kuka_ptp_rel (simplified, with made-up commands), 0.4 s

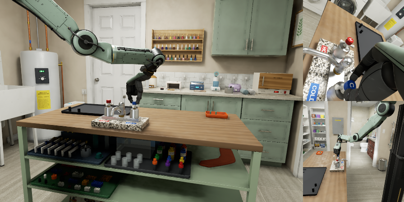R joints 45 42 48 33 -107 -115, 549 -327 965, 0 0 -100, 26 97 1, 8, tips 20 37 149, 21 76 150, 8 52 89, -13 49 79. Torso joints 796. Base. Camera -402 -769 1143, 93 34 -17, 34 -94 2

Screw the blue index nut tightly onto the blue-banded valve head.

PTP_REL {A1 1.00, A2 -3.46, A3 6.31, A4 2.13, A5 1.89, A6 8.13}
GRIP(0.0)
SET_thumb({thumb_x 0.0, thumb_y 5.2, thumb_z -1.5})
SET_index({index_x 0.5, index_y -4.4, index_z -1.5})
SET_middle({middle_x 0.1, middle_y 0.2, middle_z -5.1})
SET_ring({ring_x 0.0, ring_y 0.1, ring_z -3.3})
